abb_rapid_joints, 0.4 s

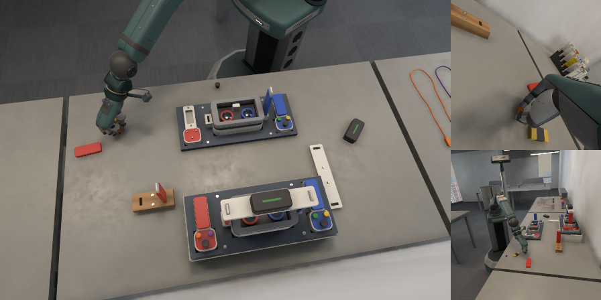R joints -9 58 62 21 -1, 801 134 16, 3 -1 -100, 98 18 3, 4, tips 15 30 124, 16 55 126, 6 43 74. Torso joints 487. Base. Camera 806 658 826, -27 -28 -92, -77 64 3
MoveAbsJ [-9.1,58.1,62.3,20.7,-1.2], vmax, fine, tool0;
g_MoveTo 4.2;
Set_thumb [15.2,30.0,124.3];
Set_index [16.4,55.1,125.6];
Set_middle [6.5,43.4,74.2];
Set_torso [486.5];
Set_base [0.0,0.0,0.0];

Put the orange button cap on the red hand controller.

MoveAbsJ [-13.1,49.3,74.2,17.5,-1.4], vmax, fine, tool0;
g_MoveTo 0.0;
Set_thumb [16.1,39.3,122.0];
Set_index [17.7,46.4,122.6];
Set_middle [6.5,43.4,69.0];
Set_base [0.1,0.0,0.0];
